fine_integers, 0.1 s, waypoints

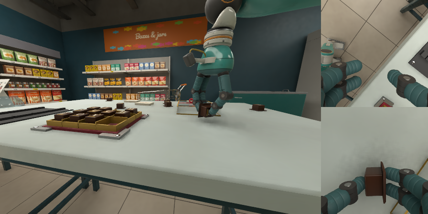R 450 -181 39, 8 2 -100, 97 21 8, 20, tips 0 -18 145, 12 19 146, -12 19 146. L 381 362 133, 0 1 -100, 97 26 0, 32, tips 0 25 145, 12 -24 147, -12 -24 146. Base. Head -8 10. Camera 184 -13 92, 98 -14 -17, -14 -99 0
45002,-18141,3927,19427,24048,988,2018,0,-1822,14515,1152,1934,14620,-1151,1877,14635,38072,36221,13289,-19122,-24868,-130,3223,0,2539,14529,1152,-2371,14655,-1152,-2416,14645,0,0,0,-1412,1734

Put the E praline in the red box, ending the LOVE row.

44843,-18022,4066,17646,26365,-775,649,0,-1278,14352,1152,1535,14505,-1151,1453,14509,38120,36195,13254,-19123,-24866,-124,3120,0,2550,14526,1151,-2382,14649,-1152,-2426,14639,20,13,1,-1416,1734
